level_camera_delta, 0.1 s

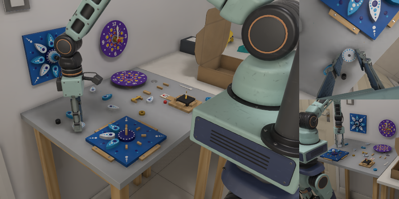R -236 535 814, 0 100 1, 15 1 -99, 42. Camera 562, 1 48 88, 100 -2 0

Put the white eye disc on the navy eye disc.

R507476497500501500492
